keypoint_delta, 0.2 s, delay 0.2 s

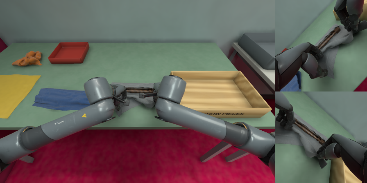R 89 480 363, -1 100 -1, 5 1 100, 0, tips 16 40 125, 24 53 126, 6 52 125, -13 48 121. L -81 491 361, 0 100 -1, -23 -1 -97, 46, tips 17 -15 123, 26 -78 125, 6 -78 125, -15 -78 121. Base. Head 0 49. Camera 536, 0 75 66, 100 0 0

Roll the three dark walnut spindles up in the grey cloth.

R500500500500500496500500505t502516495i499490497m500496498r499500500 L501506501499500495501500504t500500500i500500500m500500500r500500500 B500500500 E500500
